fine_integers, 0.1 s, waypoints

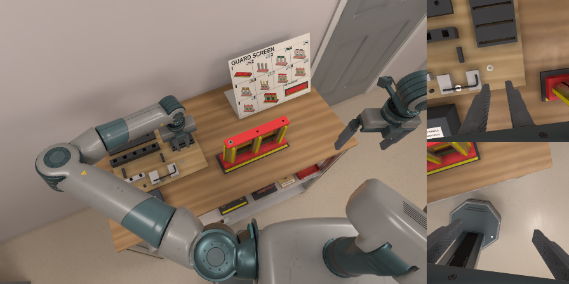R 379 -203 379, 0 0 -100, 0 -100 0, 128. L 486 383 167, 0 -1 -100, 41 -91 0, 28. Base. Camera 24 229 1084, 46 3 -89, 1 -100 -3
37928,-20270,37886,-31391,48,53,12800,48636,38256,16704,30682,6512,-48,2794,0,0,0

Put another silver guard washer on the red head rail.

37961,-20306,37863,-31332,50,137,12800,48639,40623,11511,30788,6528,19,2794,9,-68,-8
